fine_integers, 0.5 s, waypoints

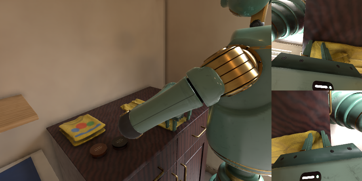R 315 -74 18, 5 9 -99, -100 2 -5, 30. L 318 68 17, 5 -9 -99, 100 0 5, 30. Base. Camera -67 662 487, 68 -64 -35, -70 -71 -6
31499,-7376,1792,-21367,21651,420,2951,31770,6815,1748,21556,21496,-418,2986,0,0,0

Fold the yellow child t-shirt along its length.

32209,-7403,1820,-21402,21621,427,2197,32453,6804,1775,21547,21497,-414,2232,-2,2,5
